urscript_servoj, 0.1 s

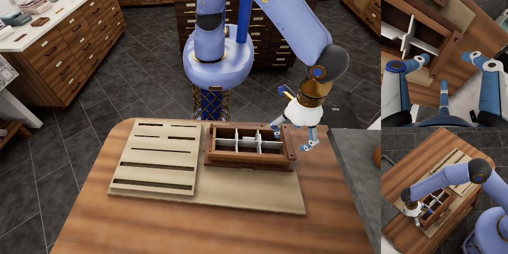R joints -11 44 32 88 -23 53 -41, 502 287 113, -1 5 -100, 1 100 5, 74, tips 0 -41 146, 41 22 147, -41 23 146. Torso joints 581. Base. Camera 884 56 610, -62 -14 -77, -13 99 -8
servoj([-0.1853, 0.7686, 0.5498, 1.5376, -0.4074, 0.9300, -0.7151])
rq_move(121)
set_thumb([0.000, -0.041, 0.146])
set_index([0.041, 0.022, 0.147])
set_middle([-0.041, 0.023, 0.146])
set_torso([0.581])
set_base([0.000, 0.000, 0.0000])

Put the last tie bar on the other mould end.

servoj([-0.1766, 0.7068, 0.5446, 1.5833, -0.3728, 0.9320, -0.6470])
rq_move(59)
set_thumb([0.000, -0.061, 0.146])
set_index([0.057, 0.033, 0.147])
set_middle([-0.058, 0.033, 0.146])
